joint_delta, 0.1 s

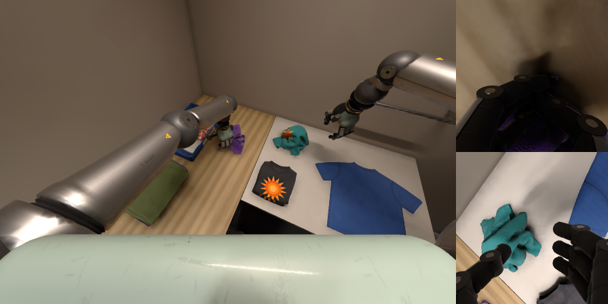R joints 102 62 -108 91 -73 -8 -84, 592 -465 976, 24 -12 -96, -91 -38 -18, 47, tips 0 -33 145, 23 32 146, 0 32 147, -23 32 147. L joints 77 -15 -133 22 -60 31 -11, 644 19 780, -3 -2 -100, 87 48 -3, 2, tips 0 13 144, 23 8 140, 0 -6 147, -23 9 142. Torso joints 766. Base. Head 0 56. Camera 126 -4 1481, 56 0 -83, 0 -100 0

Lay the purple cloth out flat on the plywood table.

R503500501501496501501501t500500500i500499500m500500500r500500500 L520578663631444324480498t500475486i500500500m500518492r500504497 T497 B500500500 E500500
